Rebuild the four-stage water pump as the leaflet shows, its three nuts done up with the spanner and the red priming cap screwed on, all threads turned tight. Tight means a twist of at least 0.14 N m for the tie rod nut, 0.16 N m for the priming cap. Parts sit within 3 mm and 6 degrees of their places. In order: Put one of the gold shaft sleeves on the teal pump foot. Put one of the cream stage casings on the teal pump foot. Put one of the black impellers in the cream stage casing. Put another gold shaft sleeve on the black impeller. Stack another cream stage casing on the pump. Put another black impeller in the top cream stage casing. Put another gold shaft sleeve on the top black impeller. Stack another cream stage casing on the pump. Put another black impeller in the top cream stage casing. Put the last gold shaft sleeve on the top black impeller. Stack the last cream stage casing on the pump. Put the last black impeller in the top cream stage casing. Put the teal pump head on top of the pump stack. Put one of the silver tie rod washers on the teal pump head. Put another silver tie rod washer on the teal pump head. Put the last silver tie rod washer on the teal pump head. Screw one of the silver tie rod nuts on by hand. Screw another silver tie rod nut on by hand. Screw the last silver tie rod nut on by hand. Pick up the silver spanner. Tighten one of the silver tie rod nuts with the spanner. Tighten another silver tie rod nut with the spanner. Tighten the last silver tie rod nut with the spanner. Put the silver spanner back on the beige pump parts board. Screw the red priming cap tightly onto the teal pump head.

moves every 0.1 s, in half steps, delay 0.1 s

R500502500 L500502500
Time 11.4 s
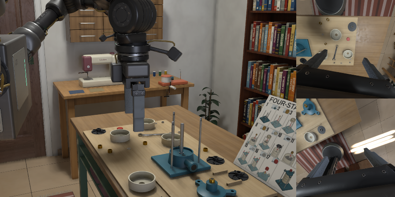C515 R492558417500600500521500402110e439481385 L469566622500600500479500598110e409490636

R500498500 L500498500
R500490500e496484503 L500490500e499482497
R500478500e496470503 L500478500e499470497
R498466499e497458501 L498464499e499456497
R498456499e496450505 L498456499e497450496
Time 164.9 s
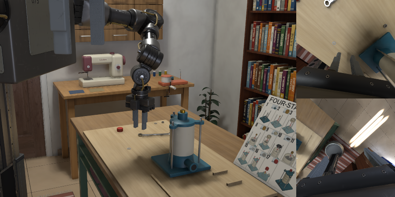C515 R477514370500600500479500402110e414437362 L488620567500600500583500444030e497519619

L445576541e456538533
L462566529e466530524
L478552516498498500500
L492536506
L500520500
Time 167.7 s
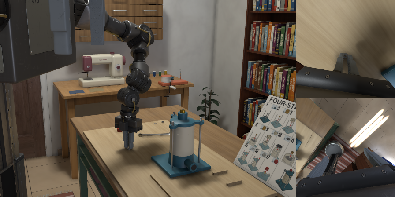C515 R477514370500600500479500402110e414437362 L479640573500600500584500445014e490532622

L500486500
L500496500
hold
hold
hold
hold
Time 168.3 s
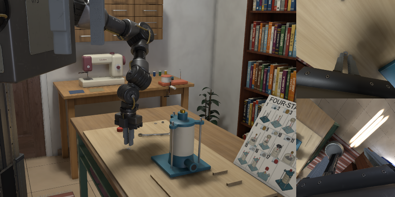C515 R477514370500600500479500402110e414437362 L479637573500600500584500445014e489530623

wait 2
L502484500500500500516
L500468500
L500472502
L498494502
L500514502
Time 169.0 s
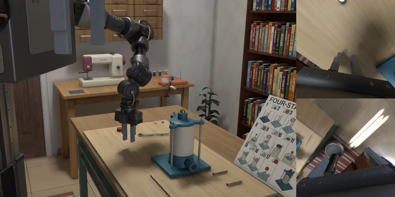C515 R477514370500600500479500402110e414437362 L479633573500600500584500445030e489527624

L500524500e506504494
L500520500
hold
hold
hold
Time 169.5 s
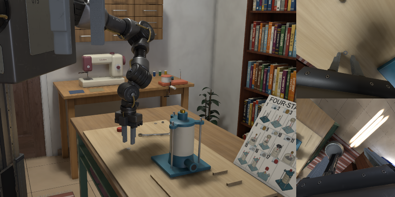C515 R477514370500600500479500402110e414437362 L479636574500600500584500445030e490529623

L500518500
L500534500
L500538500
L500528500
L500518500
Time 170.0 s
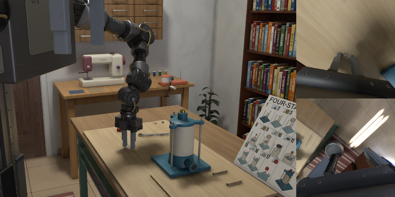C515 R477514370500600500479500402110e414437362 L479641574500600500584500445030e490532622

L498510500
L498506502
hold
hold
hold
L500506502500500500484
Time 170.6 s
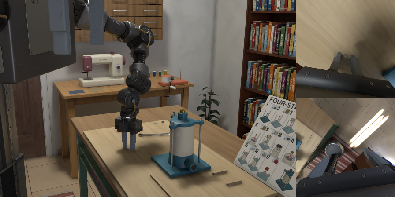C515 R477514369500600500479500402110e414437362 L479642573500600500584500445030e490533622

hold
hold
hold
hold
hold
hold
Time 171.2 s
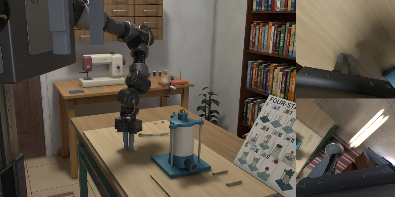C515 R477514369501600500479500402110e414437362 L479642574500600500584500445015e490533622

hold
L500500500
L500492500
L500484500
L500478500
L500480500
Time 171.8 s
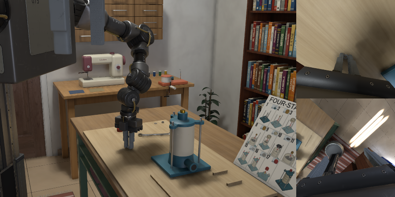C515 R477514370500600500479500402110e414437362 L479640574500600500584500445015e489531623

hold
hold
hold
L502482500
L508462496500498500500
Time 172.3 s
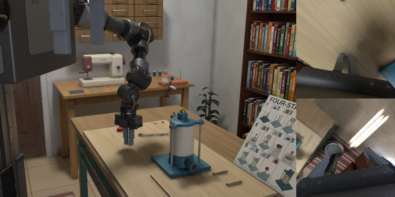C515 R477514369500600500479500402110e414437362 L479637574500600500584500445015e490530623

L524448488500492500500
L540444479500488500500e530454486
L554438471500484500500e540446479
L565430465500480502500
L573426463500478502500
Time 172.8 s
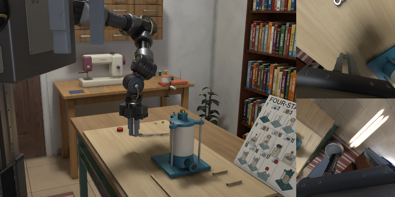C515 R477514370501600500479500402110e414437362 L486624570501600500588499452015e494521622

L575422463502478500500
L573422463502478500500
L571424463500478500500
L573424461500478500500
Re500496504 L571426463500478500500e527434464
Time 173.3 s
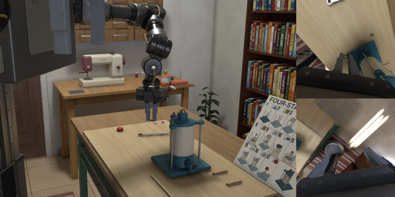C515 R477514369500600500479500402110e414437362 L506603560500600499596500471015e504505613

L569428465500480500500
L564432467500480500500
L552446473500484500500
L538464479500488500500
L524490488
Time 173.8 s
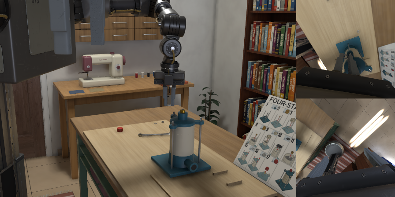C515 R477514369500600500479500402110e414437362 L520587552500600500599500487015e508495606

L512510494500496500500
hold
L502508500
hold
hold
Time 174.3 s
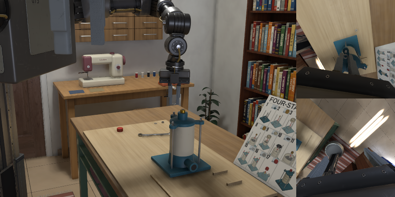C515 R477514370500600500479500402110e414437362 L524586550500600500600500490015e510495604

hold
hold
L500514500
L500526500
L500534500
L500532500
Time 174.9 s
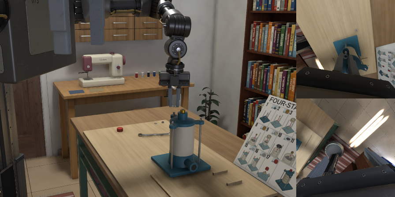C515 R477514370500600500479500402110e414437362 L524589550500600500600500490015e510496604

L500526500
L500518500
L500514500
L500510500
L500512500
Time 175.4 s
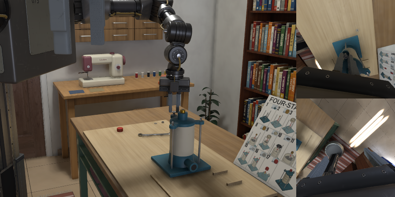C515 R477514369500600500479500402110e414437362 L524594550500600500599500490015e510500603

L500514500
L500516500
L500516500
hold
hold
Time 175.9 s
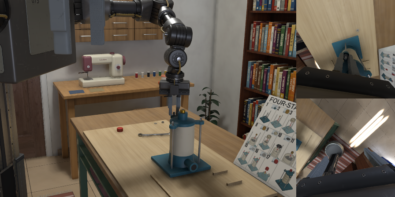C515 R477514369500600500479500402110e414437362 L524597550500600500600500490015e511502603

hold
L502504500500500500503
L506502500
hold
hold
L496502500
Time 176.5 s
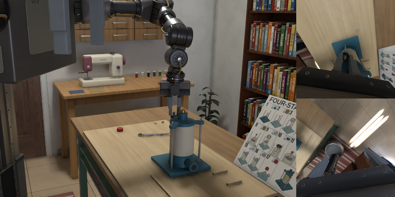C515 R477514369500600500479500402110e414437362 L524597550500600500599500490019e511502602

L492502500
L492502500
hold
hold
L498502500500500500512
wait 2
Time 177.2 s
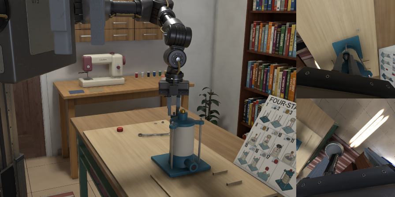C515 R477514369500600500479500402110e414437362 L523597550500600500600500490019e511502603

hold
hold
hold
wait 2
L500492504
Re500496504 L500474508e496470508
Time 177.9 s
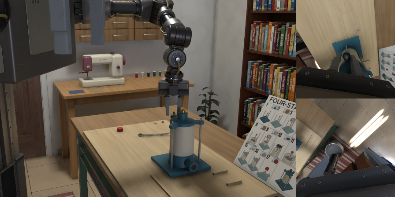C515 R477514370500600500479500402110e414437362 L523597550500600500600500490031e511502603

L502472522
L501492542
L503518564
L507536584
L509546600500498500500
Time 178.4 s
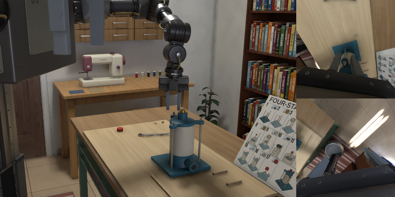C515 R477514369500600500479501402110e414437362 L524596562500600500599500490031e505501613

L509552606
L506552610500498500500e451510557
L506552610500498500500
L508552610
L508552610500498500500
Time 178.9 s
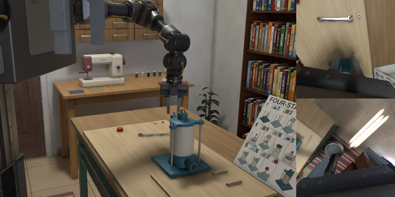C515 R477514370500600500479500402110e414438362 L526607587500600500600500492031e495504624

L508552610
L506552610
L508552608502498498500
L508552608502496498500e482512512
L509550606
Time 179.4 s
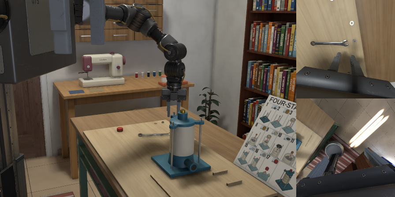C515 R477514370500600500479500402110e414438362 L528620614500600500600500493031e486510631

L509548602
L507548590
L505546570
L503542544500498500500
L502536520
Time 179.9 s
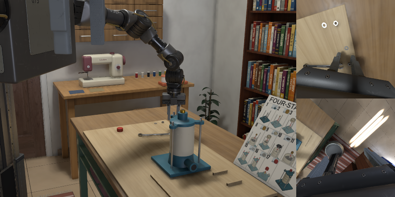C515 R477514370500600500479500402110e414437362 L530632637499600500600501494031e487519629

L502526506
L500514500
hold
hold
hold
L500518502
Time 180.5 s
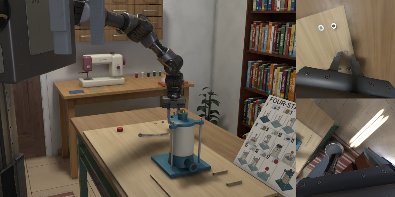C515 R477514369500600500479500402110e414437362 L530636637500600500600500495031e488521628

L500534502
L500538500
L502528500
L502518500
L500510500
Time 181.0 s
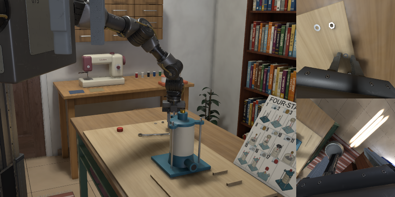C515 R477514370500600500479500402110e414437362 L530641638499600500600501495031e489526625

L500506500
hold
hold
L500506500500500500500
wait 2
L500506500500500500483
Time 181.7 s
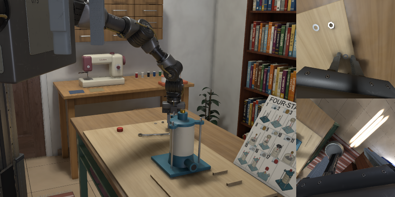C515 R477514369500600500479500402110e414437362 L530642638500600500600500495030e489527625

hold
hold
hold
L502506502
hold
hold
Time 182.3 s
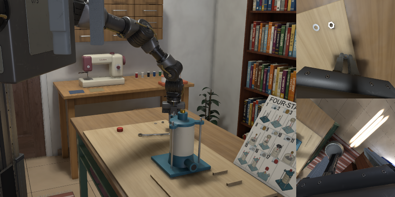C515 R477514369500600500479500402110e414437362 L530642638500600500600500495015e489527625

hold
L500500500
L500492500
L500484502
L500476502
L500480500
L500490498
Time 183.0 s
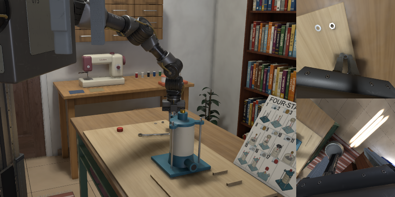C515 R477514370500600500479500402110e414437362 L530639638500600500600500495015e488524627

hold
hold
hold
L500484496
L498464488
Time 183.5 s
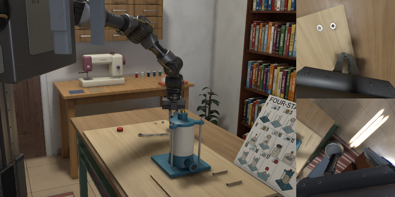C515 R477514370500600500479500402110e414437362 L530637638500600500600500495015e488523627

L498454470
L497458450
L495458428
L493454412500502500500
L493450402
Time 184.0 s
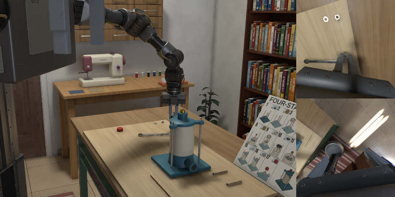C515 R477514370500600500479500402110e414437362 L529626626500600500600500495015e485514632

L491450400
L493448398
L493448398498502502500
L491448400
L493448398e530474476
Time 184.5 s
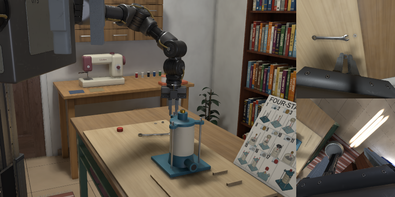C515 R477514370500600500479500402110e414437362 L527612601501600500600499493015e488509631

L493448398e540472467
L493450398500502502500e547472459
L491450398
L491448400500502500500
L491446398
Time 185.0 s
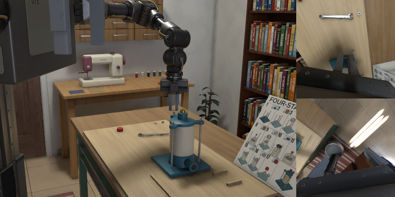C515 R477514369500600500479500402110e414438362 L525600578500600500600500492015e496504623

L491450400e551458433
L491452396500502502500e555446419
L494456394e551448417
L492466392e547454411
L492474390e543452403
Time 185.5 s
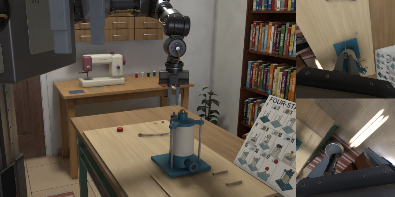C515 R477514370500600500479500402110e414438362 L523587552500600500600500491015e509495605

L492486394500502500500e539466399
L491498400e533484404
L493504418
L495508438
L498516466
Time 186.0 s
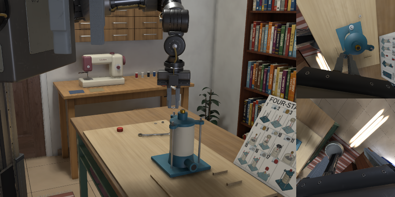C515 R477514369500600500479500402110e414437362 L521583527500600500600500490015e518490581

L500520484
L500516496
hold
hold
hold
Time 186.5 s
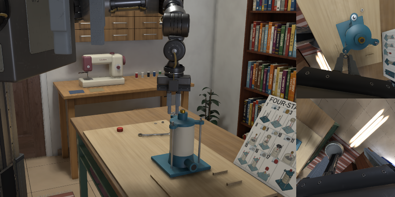C515 R477514370500600500479500402110e414437362 L521586522500600500600500490015e520492576

hold
L500514500
L500526502
L500534502
L500532500
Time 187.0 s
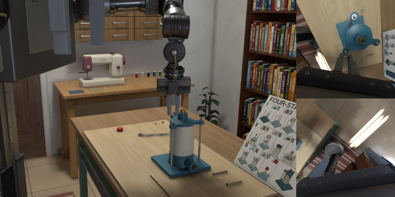C515 R477514369500600500479500402110e414437362 L521588522500600500600500490015e520494576

L500526500
L500518498
L498514498
L498510500
L500512502
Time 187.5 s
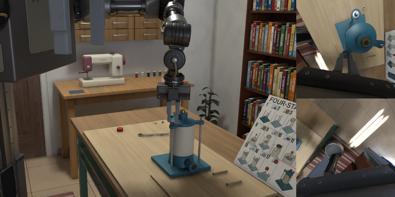C515 R477514369500600500479500402110e414437362 L521594522500600500600500490015e520498575

L500514500
L500516500
L500516500
hold
hold
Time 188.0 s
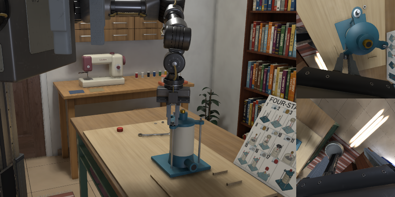C515 R477514370500600500479500402110e414437362 L521597522500600500600500490015e520500575

hold
L504502500500500500503
L506502500
hold
hold
L496502500
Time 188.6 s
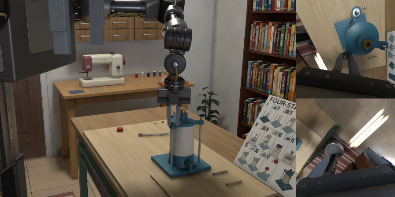C515 R477514369500600500479500402110e414437362 L522597522500600500600500490018e520501575

L492502500
L492502500
hold
hold
L498502500500500500512
